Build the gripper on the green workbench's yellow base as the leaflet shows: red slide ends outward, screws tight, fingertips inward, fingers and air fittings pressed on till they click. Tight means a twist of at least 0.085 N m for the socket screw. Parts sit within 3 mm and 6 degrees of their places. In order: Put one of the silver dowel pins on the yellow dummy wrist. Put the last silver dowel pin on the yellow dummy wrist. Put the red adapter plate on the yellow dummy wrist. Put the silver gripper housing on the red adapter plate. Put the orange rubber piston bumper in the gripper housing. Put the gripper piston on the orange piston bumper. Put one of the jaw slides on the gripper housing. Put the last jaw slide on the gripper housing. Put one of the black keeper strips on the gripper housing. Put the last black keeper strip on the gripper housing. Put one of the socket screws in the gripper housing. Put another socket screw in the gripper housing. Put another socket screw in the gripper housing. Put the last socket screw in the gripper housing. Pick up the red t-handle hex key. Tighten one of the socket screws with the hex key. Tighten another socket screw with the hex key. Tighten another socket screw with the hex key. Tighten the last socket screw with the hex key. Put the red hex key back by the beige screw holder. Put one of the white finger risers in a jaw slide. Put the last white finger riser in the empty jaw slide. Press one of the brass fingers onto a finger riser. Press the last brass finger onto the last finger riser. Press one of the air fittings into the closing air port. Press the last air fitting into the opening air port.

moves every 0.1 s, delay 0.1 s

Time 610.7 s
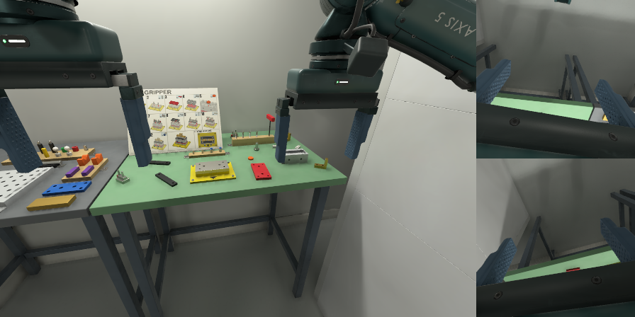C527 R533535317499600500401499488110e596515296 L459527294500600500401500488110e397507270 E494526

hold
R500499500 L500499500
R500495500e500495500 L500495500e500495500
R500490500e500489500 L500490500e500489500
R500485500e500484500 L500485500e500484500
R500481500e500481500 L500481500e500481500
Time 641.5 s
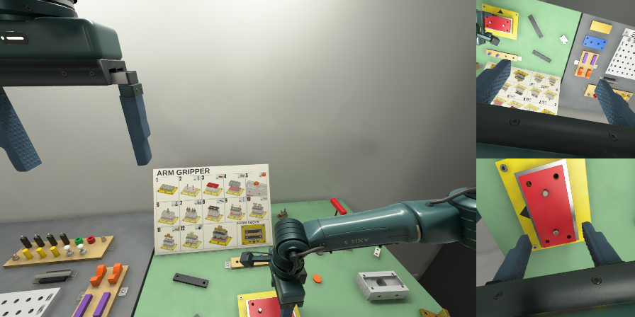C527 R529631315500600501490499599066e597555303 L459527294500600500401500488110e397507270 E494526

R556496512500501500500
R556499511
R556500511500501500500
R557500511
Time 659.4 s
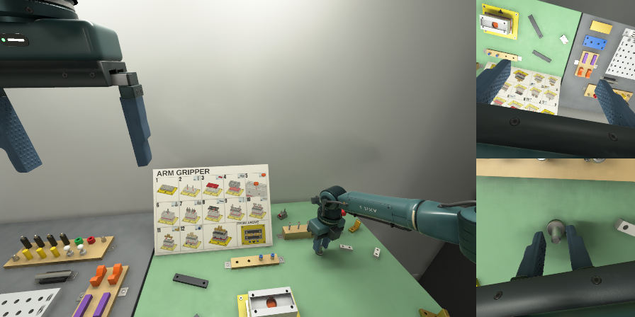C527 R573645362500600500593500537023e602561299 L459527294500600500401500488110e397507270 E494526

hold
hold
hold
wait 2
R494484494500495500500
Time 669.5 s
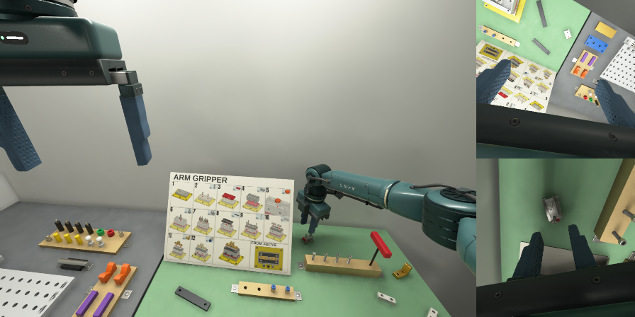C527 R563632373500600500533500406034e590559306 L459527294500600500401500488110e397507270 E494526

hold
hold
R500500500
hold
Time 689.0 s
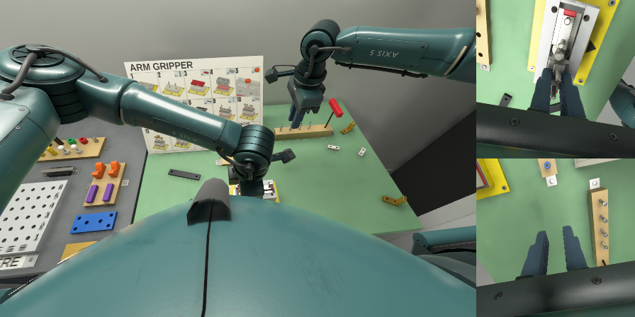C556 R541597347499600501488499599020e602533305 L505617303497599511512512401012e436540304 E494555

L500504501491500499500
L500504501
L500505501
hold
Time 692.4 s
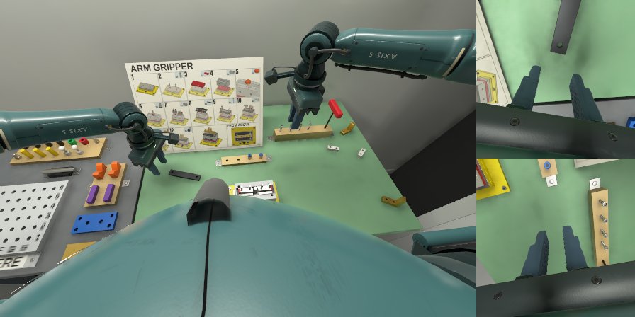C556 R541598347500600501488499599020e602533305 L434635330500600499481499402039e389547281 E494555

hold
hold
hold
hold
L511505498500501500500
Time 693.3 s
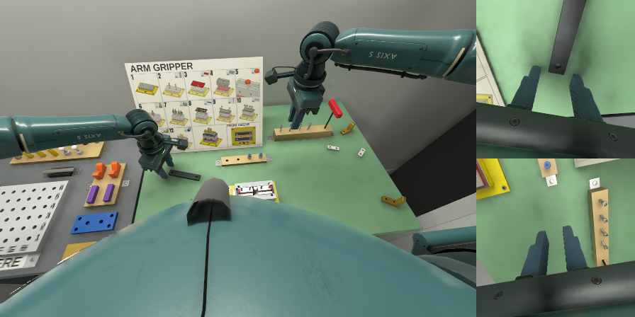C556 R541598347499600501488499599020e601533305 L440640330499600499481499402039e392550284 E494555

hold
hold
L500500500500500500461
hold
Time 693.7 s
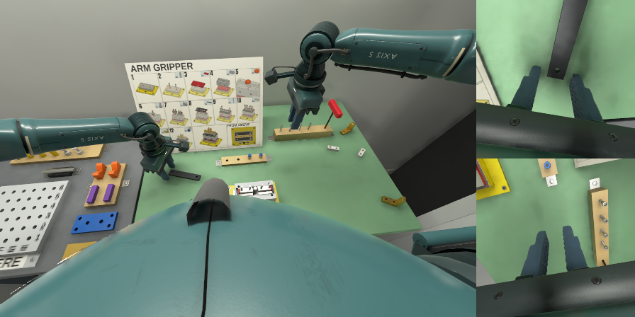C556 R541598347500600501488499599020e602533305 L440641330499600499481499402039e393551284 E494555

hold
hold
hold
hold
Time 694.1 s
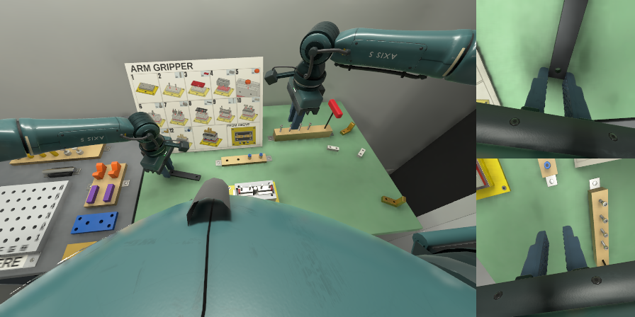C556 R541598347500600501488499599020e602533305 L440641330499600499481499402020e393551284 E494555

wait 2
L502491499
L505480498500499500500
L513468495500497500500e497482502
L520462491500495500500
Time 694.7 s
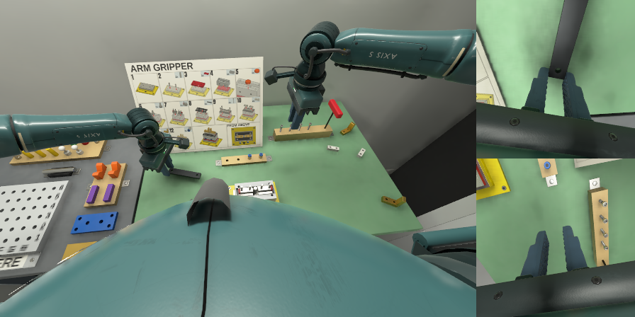C556 R541598347500600501488499599020e602533305 L441637329499600500481499402020e393549284 E494555

L525460490500494500500
L527460489499493499500
L530464488499494499500
L534469486500494500500
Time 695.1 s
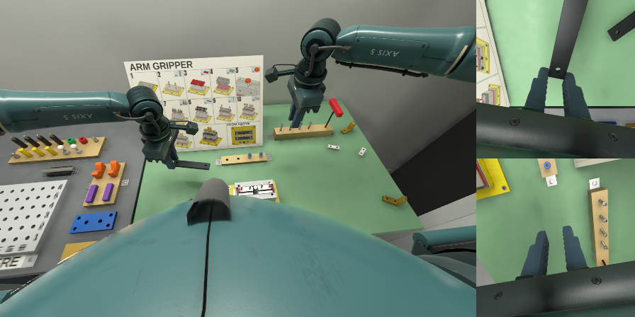C556 R541597348499600501488499599020e602533305 L452618325500600499491499400020e393541286 E494555

L539477484500494500500
L542485482500494500500
L543492482500494500500e527496518
L545497482500494499500e530498518
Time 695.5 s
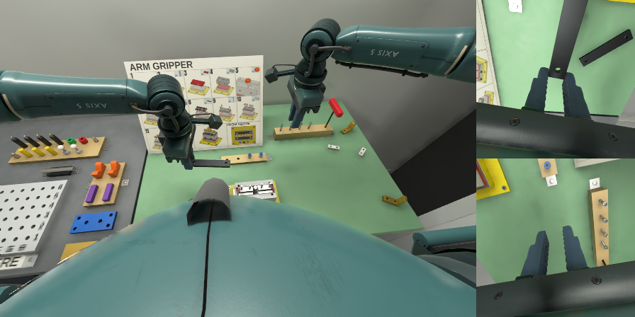C556 R541597347500600501488499599020e602533305 L469610318499600500499500400020e400537291 E494555

L545500481500494499500
L545500481500494499500
L542500482500495500500
L537501485500495500500
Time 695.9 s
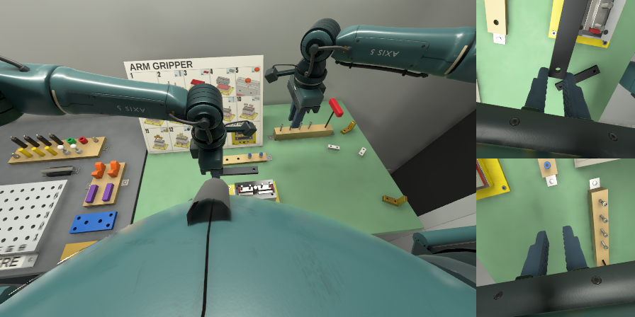C556 R541597347500600501488499599020e602533305 L488609311499600500508500400020e414537299 E494555

L525506490
L514511494
L505509497
hold
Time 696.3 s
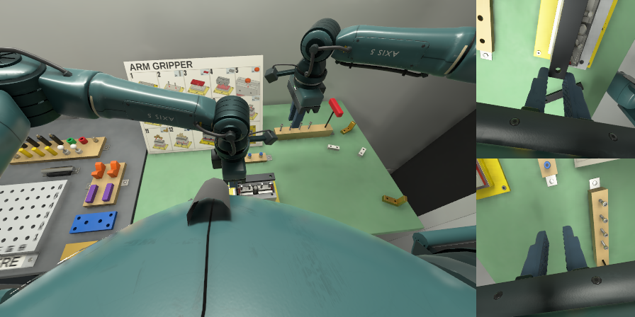C556 R541597347500600501488499599020e602533305 L497612307499600500512500401020e425540302 E494555

L500500500500500499500
hold
L500501501
L500507501
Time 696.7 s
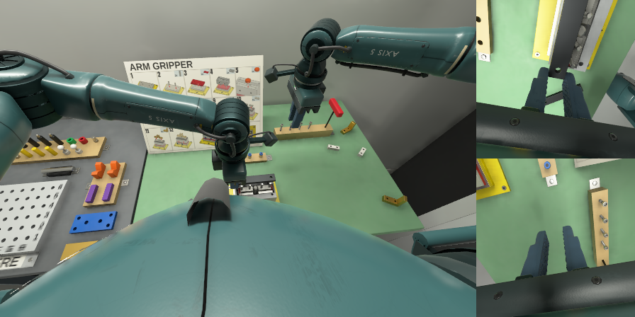C556 R541597347499600501488499599020e602533305 L497613307499600500512500401020e425540302 E494555

L500513501500499500500
L500514500
L500511500
L500507500
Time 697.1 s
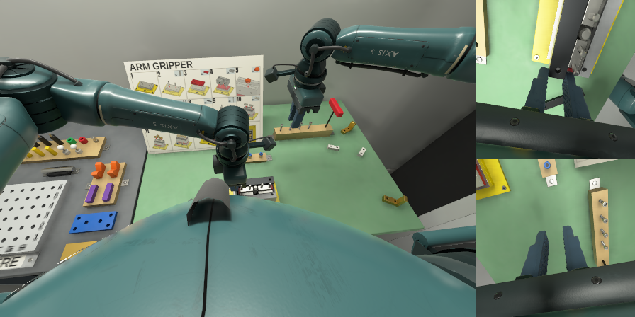C556 R541597347500600501488499599020e602533305 L497618307499600499513500401020e425543302 E494555

L500505500
hold
hold
L500500499500501500500
hold
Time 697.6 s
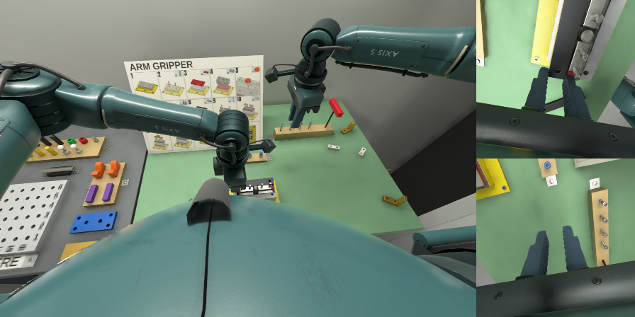C556 R541597348500600501488499599020e602533305 L497619307499600500513500401020e426544302 E494555

hold
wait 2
L500500500500501500515
L500500500500501500504
hold
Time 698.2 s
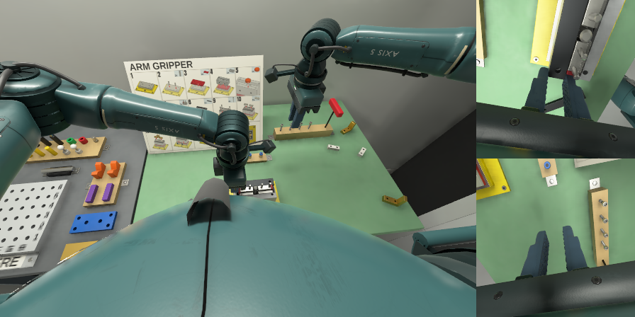C556 R541597347499600501488499599020e602533305 L497619307499600500511500401021e426544302 E494555

hold
hold
hold
L500490500
L497481501500501500500
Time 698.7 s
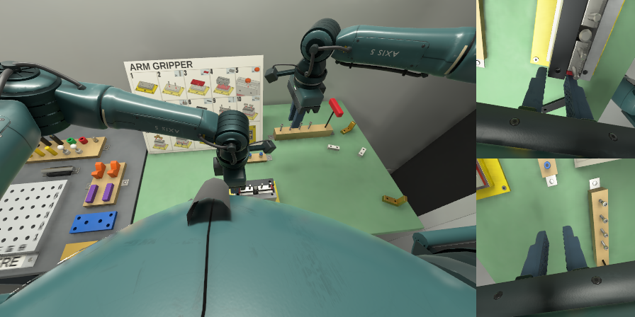C556 R541597347500600501488499599020e602533305 L497619307499600500511500401024e426544302 E494555

L483478501500509500500
L466481501500517500506
L451489502500524500500
L445499503500527500510
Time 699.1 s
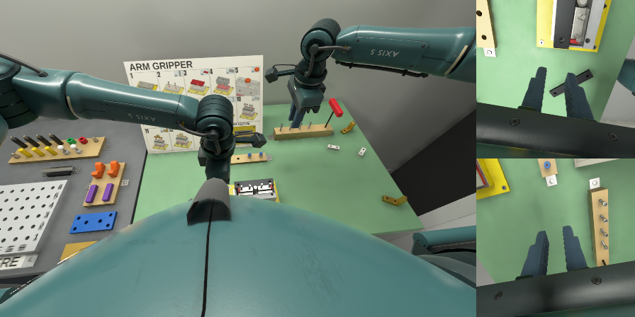C556 R541597347499600501488499599020e602533305 L487611307499600500495500400029e418539300 E494555

L447514502499528500500
L453528502499528500504e464506478
L461541501500528500500e476510483
L469545501500527500500e484516487
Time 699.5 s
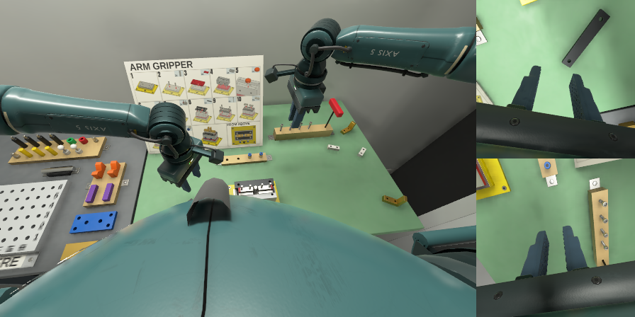C556 R541597348499600501488499599020e602533305 L468616308500600499460499408039e400539291 E494555

L477541501500522500500e491518491
L483532501500516501500e495512495
L491517501500509501500
L497506500500503500503
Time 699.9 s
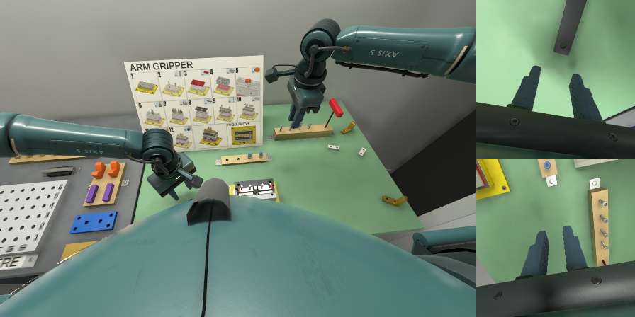C556 R541597347500600501488499599020e602533305 L457634308500600499432499427039e395545287 E494555

hold
hold
hold
hold
L509504493500501500500
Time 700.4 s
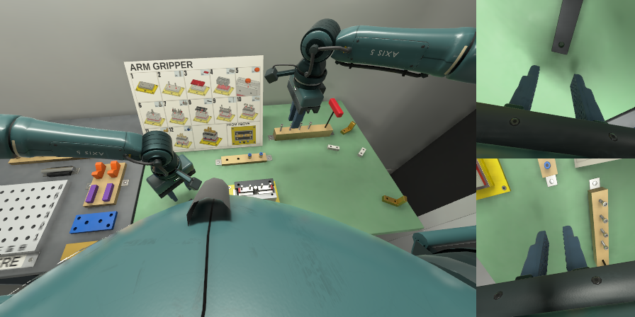C556 R541597347500600501488499599020e602533305 L457635308500600499431499428042e395545286 E494555

L515510487
L513513488
L506512494501500500500
L502508499
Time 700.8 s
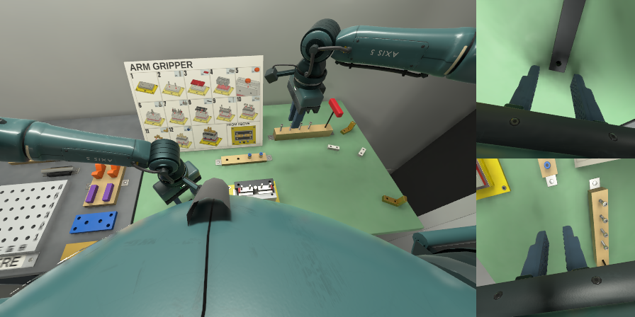C556 R541597347499600501488499599020e602533305 L461638304500600499430499428042e397548288 E494555

hold
hold
L500500500500500500460
L500500500500500500460
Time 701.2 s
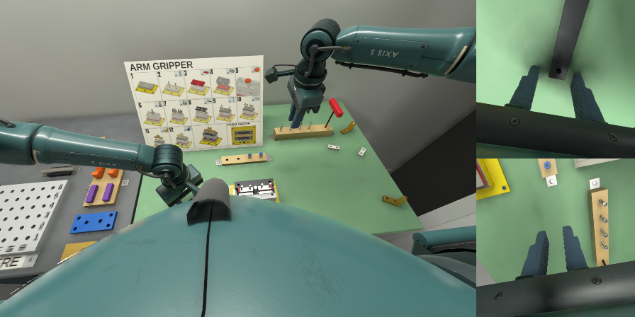C556 R541597347500600501488499599020e602533305 L462640304500600500430500428042e398549288 E494555

L500500500500500500463
hold
hold
hold
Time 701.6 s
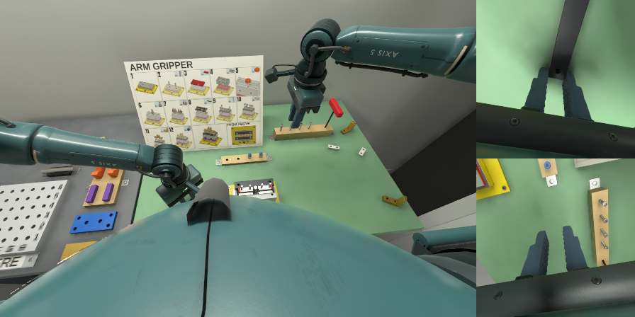C556 R541597347500600501488499599020e602533305 L462640304500600500430500428020e398549288 E494555

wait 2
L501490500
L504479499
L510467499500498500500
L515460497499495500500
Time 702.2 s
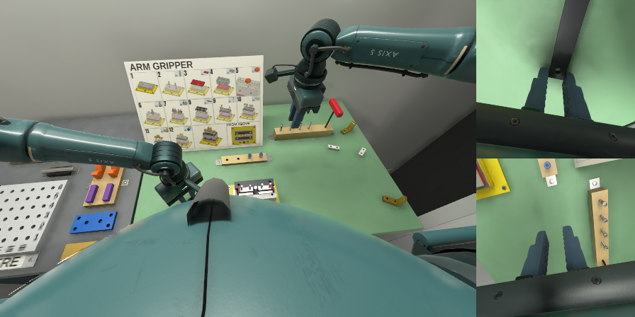C556 R541597347500600501488499599020e602533305 L463636304500600500430500428020e398547288 E494555

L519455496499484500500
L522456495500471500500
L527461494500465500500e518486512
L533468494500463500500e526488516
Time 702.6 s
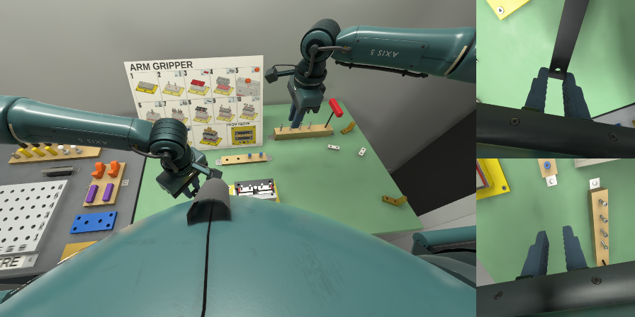C556 R541597347500600501488499599020e602533305 L469620303500600500443500418020e400540291 E494555

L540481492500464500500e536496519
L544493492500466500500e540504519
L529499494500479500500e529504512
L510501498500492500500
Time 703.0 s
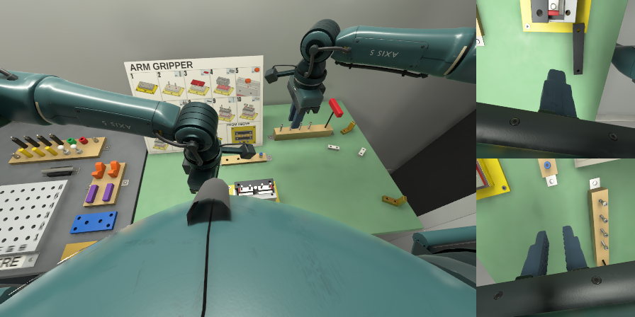C556 R541597347500600501488499599020e602533305 L486609300499600500498500400000e413538299 E494555

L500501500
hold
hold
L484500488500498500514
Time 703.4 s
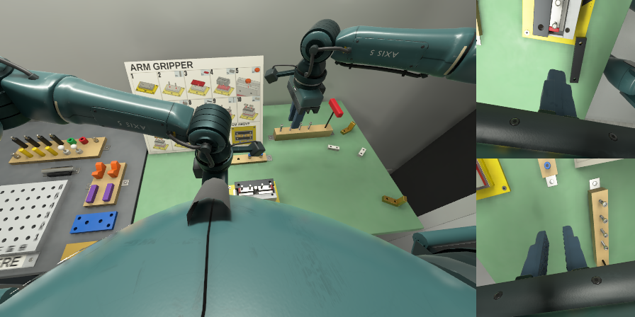C556 R541597347500600501488499599020e602533305 L489610299499600500505500400000e416539300 E494555

L466502476500496500521
L457510470500494500500
L458521471500494500524
L467537476500494500500
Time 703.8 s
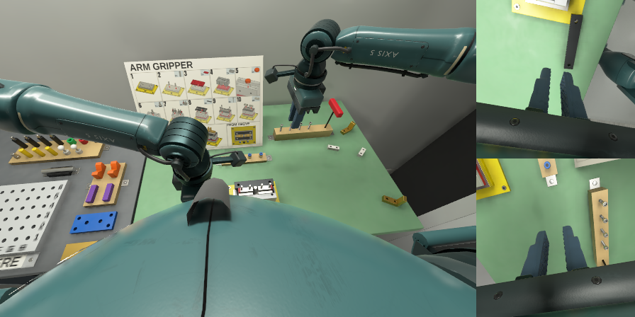C556 R541597348499600501488499599020e602533305 L478611291499600500510500401019e406539295 E494555

L475549482499493500512
L482549487499494500500
L487538491500496500500e494520490
L493522495e498509496
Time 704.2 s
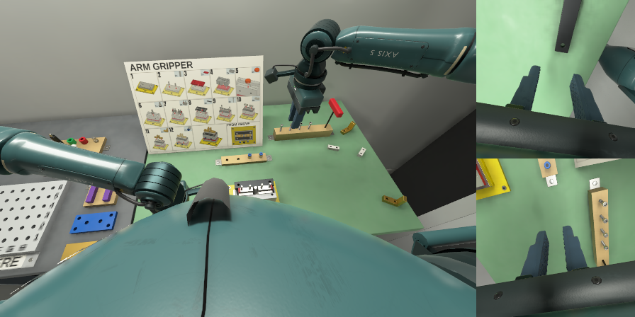C556 R541597347499600501488499599020e602533305 L466629283499600499519499402040e396550286 E494555

hold
L500501500
hold
L502500500500499500500
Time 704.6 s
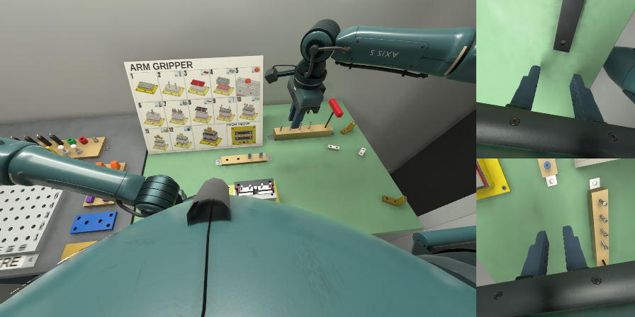C556 R541597347499600501488499599020e602533305 L464635281499600500521500402040e395552285 E494555

L509502502500498500500
L515506503500497500500
L516509503
L513510502500499500500
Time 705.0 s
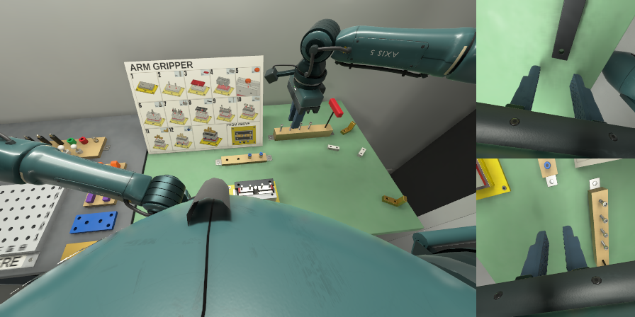C556 R541597347500600501488499599020e602533305 L468636282499600500523500403040e398554287 E494555

L507509501
L503508501
hold
hold
